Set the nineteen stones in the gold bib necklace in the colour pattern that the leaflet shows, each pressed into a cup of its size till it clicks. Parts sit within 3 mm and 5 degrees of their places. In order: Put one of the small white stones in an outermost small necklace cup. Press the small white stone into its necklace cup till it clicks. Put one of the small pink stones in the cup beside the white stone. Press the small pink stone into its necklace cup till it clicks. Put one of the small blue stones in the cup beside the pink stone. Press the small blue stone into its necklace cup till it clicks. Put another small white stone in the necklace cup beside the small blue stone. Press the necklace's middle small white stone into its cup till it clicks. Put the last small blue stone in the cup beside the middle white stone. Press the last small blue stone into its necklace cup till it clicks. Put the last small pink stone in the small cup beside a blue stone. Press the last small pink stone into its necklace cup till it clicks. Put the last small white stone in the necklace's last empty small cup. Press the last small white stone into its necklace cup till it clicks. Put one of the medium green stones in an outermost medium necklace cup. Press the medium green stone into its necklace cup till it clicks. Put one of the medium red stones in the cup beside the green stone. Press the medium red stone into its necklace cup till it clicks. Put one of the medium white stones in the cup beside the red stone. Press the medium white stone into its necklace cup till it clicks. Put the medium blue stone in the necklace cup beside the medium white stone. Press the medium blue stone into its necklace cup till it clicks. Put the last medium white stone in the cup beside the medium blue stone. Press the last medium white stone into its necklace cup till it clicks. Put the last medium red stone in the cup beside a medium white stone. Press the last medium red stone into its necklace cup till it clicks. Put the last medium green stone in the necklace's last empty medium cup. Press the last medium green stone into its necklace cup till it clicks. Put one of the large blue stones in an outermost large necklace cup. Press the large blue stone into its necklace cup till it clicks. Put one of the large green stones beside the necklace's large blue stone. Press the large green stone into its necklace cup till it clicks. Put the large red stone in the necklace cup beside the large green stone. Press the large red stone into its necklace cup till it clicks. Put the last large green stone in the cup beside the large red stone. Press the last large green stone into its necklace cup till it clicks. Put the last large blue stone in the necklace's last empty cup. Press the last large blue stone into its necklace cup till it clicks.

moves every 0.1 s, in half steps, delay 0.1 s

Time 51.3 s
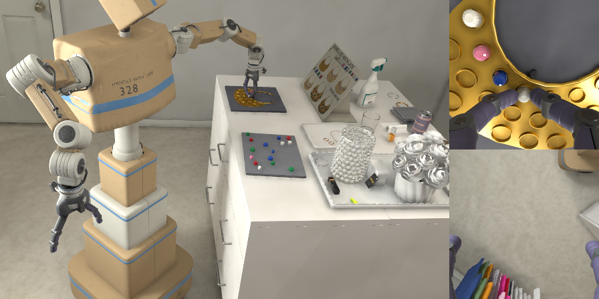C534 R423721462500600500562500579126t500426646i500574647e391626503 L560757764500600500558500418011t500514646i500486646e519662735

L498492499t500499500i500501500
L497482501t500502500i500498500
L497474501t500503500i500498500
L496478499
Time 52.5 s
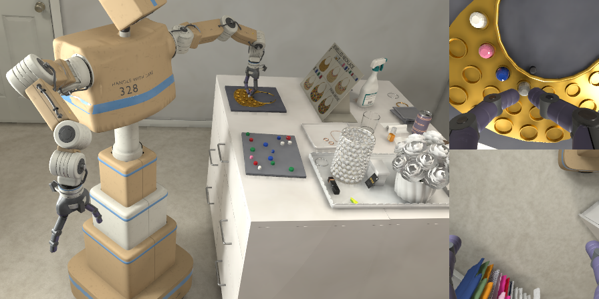C534 R423721462500600500562500579126t500426646i500574647e391626503 L560754764500600500558500418005t500511646i500489647e518661735

L497506501t500495500i500505500
L498512499t500496500i500505500
L498514499t500498499i500503499
L497518501t500497498i500505497
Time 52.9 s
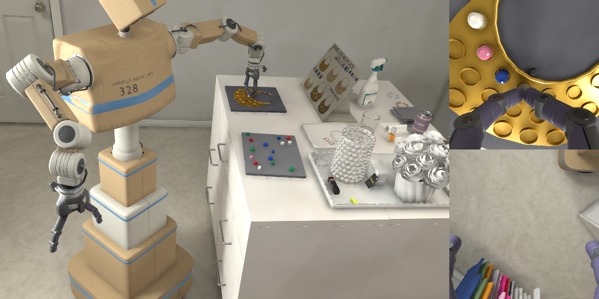C534 R423721461500600500562500579126t500426646i500574647e391626503 L560756764500600500558500418000t500507646i500491647e519662735

L497516501
L497514501
hold
hold
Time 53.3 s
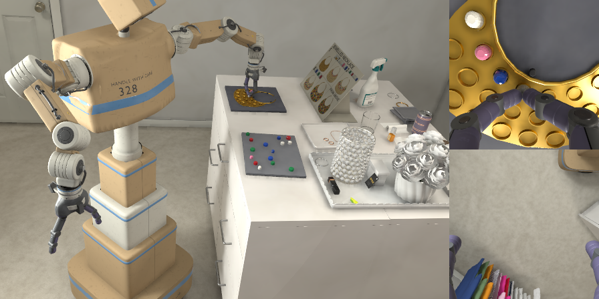C534 R423721461500600500562500579126t500426646i500574647e391626503 L560756764501600500558500418000t500507645i500490646e519662735

L497490501t500498500i500505499
L498470496t500499500i500502500
L501470474499502502500t500501500i500498500
L502476446499506502500t500511500i500491500
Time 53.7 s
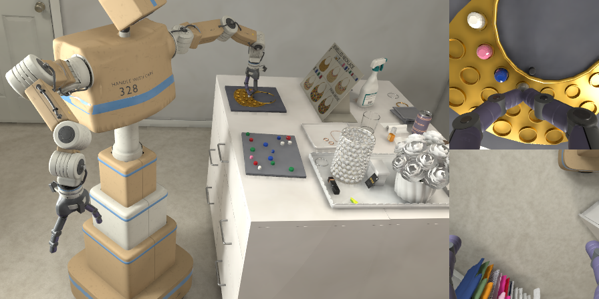C534 R423721462500600500562500579126t500426646i500574647e391626503 L561753764500600500558500418000t500506645i500492646e517660736

L507484418500508500500t500511501i500491501
L513488402500510500500t500510501
L514492396500510500500
L514496394499512502500i500498500
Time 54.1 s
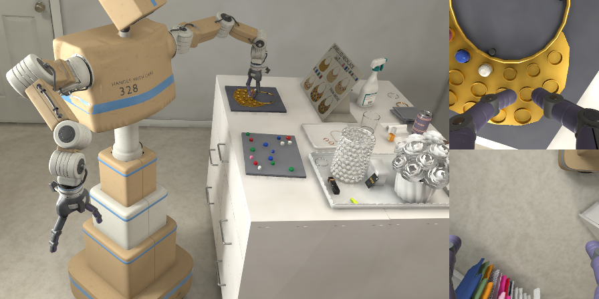C534 R423721462500600500562500579126t500426646i500574647e391626503 L563750746500600501552500415018t500517646i500483647e515659738

L513498395497514501500
L513498395498514499500
L514498394500514500500
L514496394499516502500
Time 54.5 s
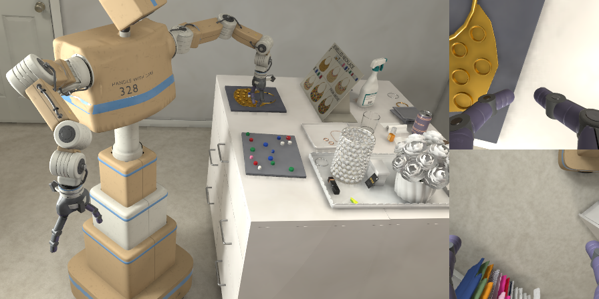C534 R423721462500600500562500579126t500426646i500574647e391626503 L567751723500600501544500410020t500518646i500482647e520660734

L513496395499516502500e543504457
Re503498499 L514496394498518499500e546500449
L514498396498518499500e546498446
L513498395500518500500
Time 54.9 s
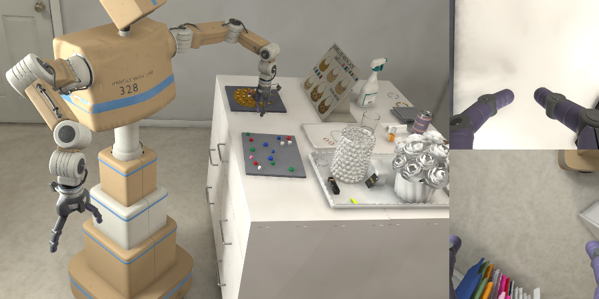C534 R423721461500600500562500579126t500426646i500574647e391626503 L571751698500600500531500405020t500519646i500482647e529660724

L513496395500518500500
L514496394500518500500
L514498394500516500500
L513498395498516499500e536496414
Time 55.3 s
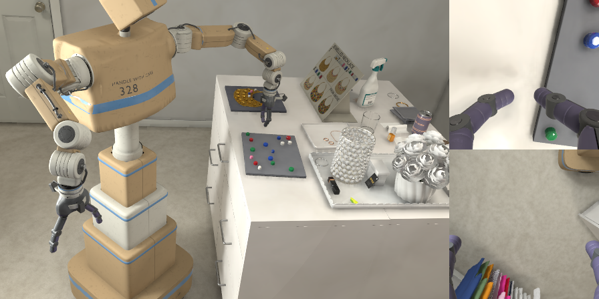C534 R423721461500600500562500579126t500426646i500574647e391626503 L574750678500600501520501402020t500519646i500482647e539661709

L513496395498516499500e534496407
L514496396498514499500e528498401
L513500398500514500500e520496391
L514502401500512500500e511496387
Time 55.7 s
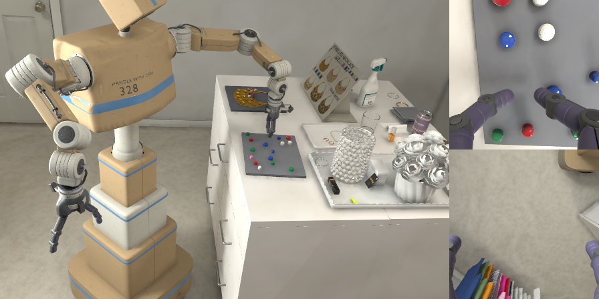C534 R423721461500600500562500579126t500426646i500574647e391626503 L578751656500600500509500400020t500519646i500482647e544660688

L510506413498510499500
L509508433498508499500
L503506463
hold
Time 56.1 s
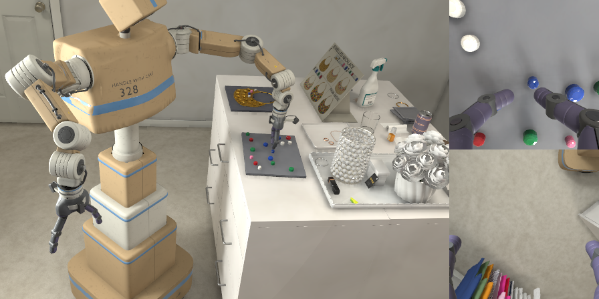C534 R423721461500600500562500579126t500426646i500574647e391626504 L581753638499600500502500400020t500519646i500482647e544661672

hold
hold
hold
hold
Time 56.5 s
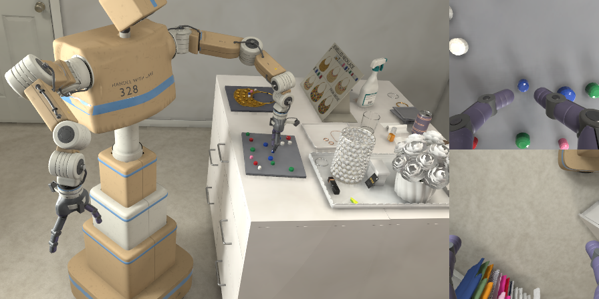C534 R423721461500600500562500579126t500426646i500574647e391626504 L581753638500600500502500400020t500519646i500482647e544661672

L497498505
hold
L497498505
hold
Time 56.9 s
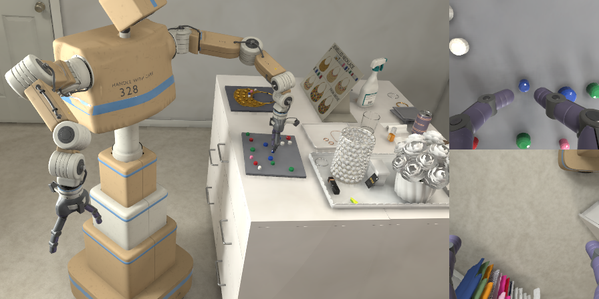C534 R423721461500600500562500579126t500426646i500574647e391626504 L581753639500600500502500400020t500519646i500482647e544661673

hold
hold
L499510502
L499520502
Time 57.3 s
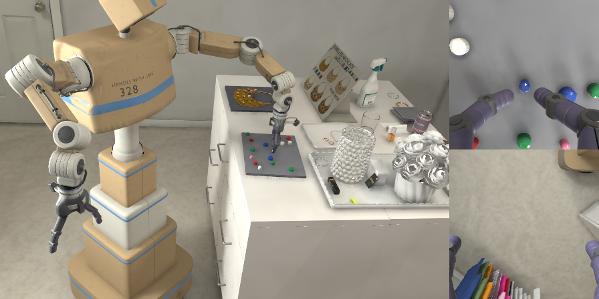C534 R423721461500600500562500579126t500426646i500574647e391626504 L581754639500600500502500400020t500519646i500482647e544662672

L496524502
L499518502
L498510503
hold
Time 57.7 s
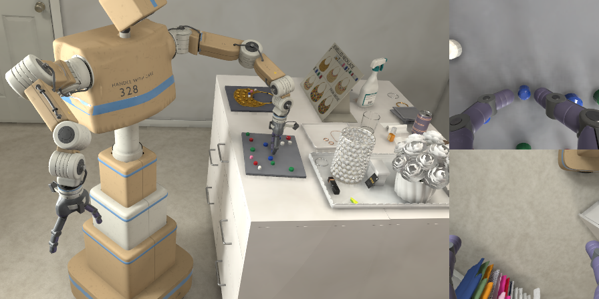C534 R423721461500600500562500579126t500426646i500574647e391626504 L581758639500600500502500400020t500518646i500482646e544664671

hold
Lt500495500i500505500
hold
Lt500495500
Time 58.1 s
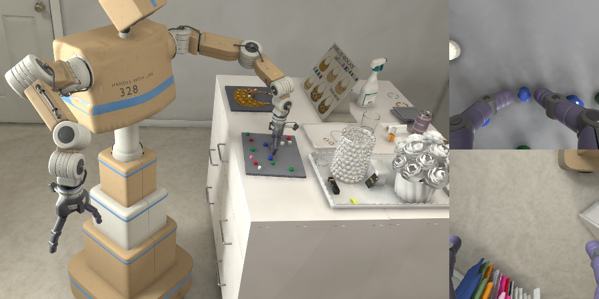C534 R423721461500600500562500579126t500426646i500574647e391626504 L581758639500600500502500400014t500515646i500485647e544664671

Lt500496500i500505500
L498496503t500498499i500502499
L497482505i500502499
L497466512t500497499i500503499
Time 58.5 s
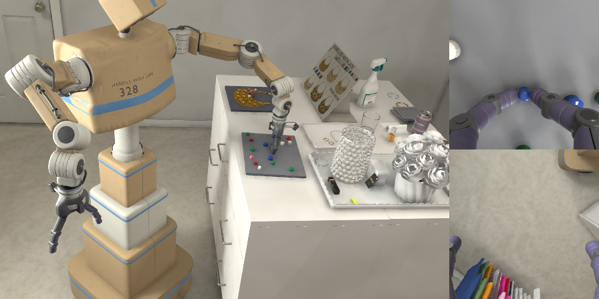C534 R423721461500600500562500579126t500426646i500574647e391626504 L581758639500600500502500400011t500514646i500486647e544664672

L493462532500496500500
L489470555500490500500t500498500
L484480581500482500500
L483486600500478500500
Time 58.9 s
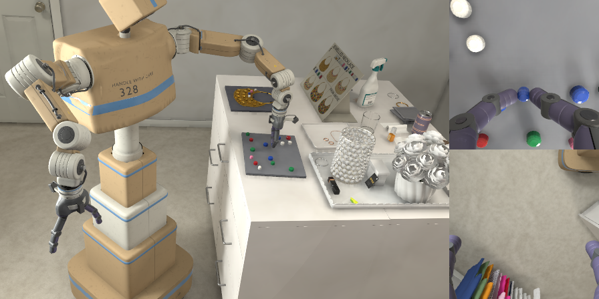C534 R423721461500600500562500579126t500426646i500574647e391626504 L579751649501600500509500400011t500514646i500486647e545659685

L482492609499476502500
L481496610499474502500
L482498609500474500500
L482498609502474501500
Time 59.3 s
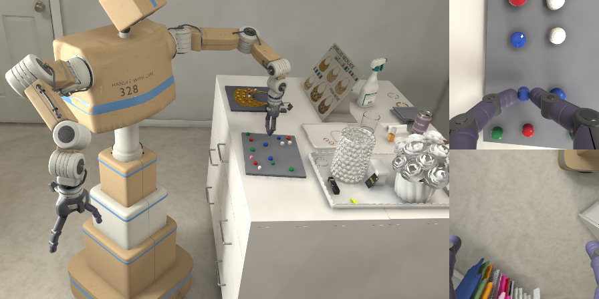C534 R423721461500600500562500579126t500426646i500574647e391626504 L576750669500600499525499403011t500514646i500486647e540659706

L482498609502472501500
L482498606500472500500
L481498608500472500500
L481496608502472501500
